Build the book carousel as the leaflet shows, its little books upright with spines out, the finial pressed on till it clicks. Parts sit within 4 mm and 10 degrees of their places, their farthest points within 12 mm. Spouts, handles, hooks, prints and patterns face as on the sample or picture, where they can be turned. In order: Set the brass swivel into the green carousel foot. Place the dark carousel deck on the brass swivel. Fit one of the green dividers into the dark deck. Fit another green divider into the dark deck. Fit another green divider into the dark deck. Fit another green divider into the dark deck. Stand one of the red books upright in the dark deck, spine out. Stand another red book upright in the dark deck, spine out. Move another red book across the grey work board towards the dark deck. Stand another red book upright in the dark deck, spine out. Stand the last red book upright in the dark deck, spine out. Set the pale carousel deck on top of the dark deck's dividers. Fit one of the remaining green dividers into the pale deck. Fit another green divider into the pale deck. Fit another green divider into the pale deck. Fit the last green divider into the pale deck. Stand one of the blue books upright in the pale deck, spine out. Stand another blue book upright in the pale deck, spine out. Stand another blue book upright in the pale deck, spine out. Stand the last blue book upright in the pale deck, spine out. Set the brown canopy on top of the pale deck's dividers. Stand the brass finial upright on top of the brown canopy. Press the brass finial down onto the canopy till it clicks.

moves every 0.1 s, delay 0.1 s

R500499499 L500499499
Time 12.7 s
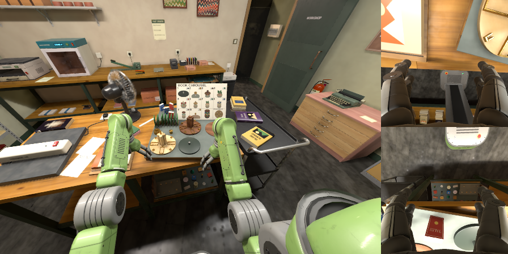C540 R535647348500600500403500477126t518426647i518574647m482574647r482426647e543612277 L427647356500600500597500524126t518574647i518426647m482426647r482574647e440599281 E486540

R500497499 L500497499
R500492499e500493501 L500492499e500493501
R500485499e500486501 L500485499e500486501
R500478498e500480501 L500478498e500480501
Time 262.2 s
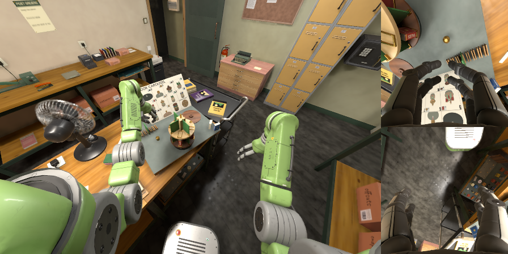C548 R581644326500600500402500518126t518426647i518574647m482574647r482426647e559608256 L436644394511598519403515481012t519514646i518486646m482486646r482514647e443607310 E510548

L468528516492474492500
L473524514494478494500
L480519510496484497500
L488514506499490498500
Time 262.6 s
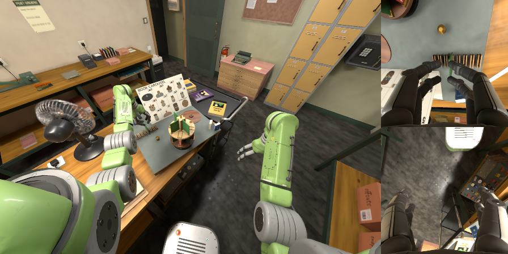C548 R581644326500600500402500518126t518426647i518574647m482574647r482426647e559608256 L422657401517598512420521444012t519514647i518486646m482486646r482514647e434601319 E510548

L494509502500495499500
L499506499501498500500
L501504499
L501503499
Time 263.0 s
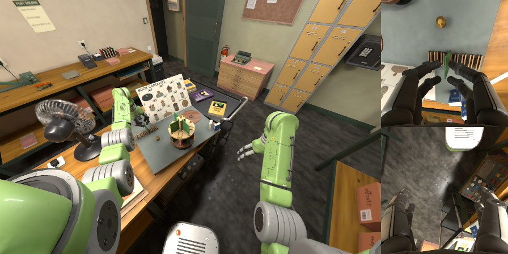C548 R581644326500600500402500518126t518426647i518574647m482574647r482426647e559608256 L420660403517598513423522440012t519514646i518486646m482486646r482514647e432601320 E510548

hold
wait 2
L501499498
hold
hold
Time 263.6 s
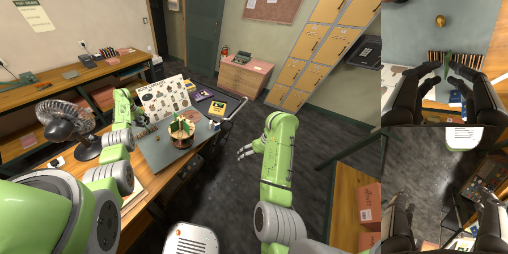C548 R581644326500600500402500518126t518426647i518574647m482574647r482426647e559608256 L420661403517598513423522440012t519514646i518486646m482486646r482514647e432602320 E510548

hold
hold
hold
L502498498
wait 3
L501502498
L501506498500499500500
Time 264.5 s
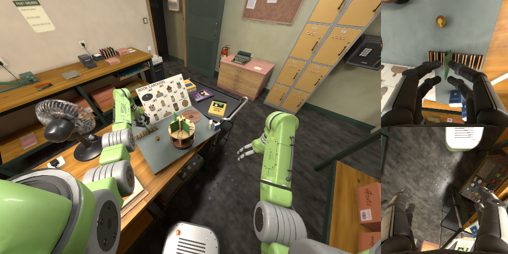C548 R581644326500600500402500518126t518426647i518574647m482574647r482426647e559608256 L421661403517598513423522440012t519514646i518486646m482486646r482514647e433602320 E510548

L500508498
L500508498
L500507498
L501506498
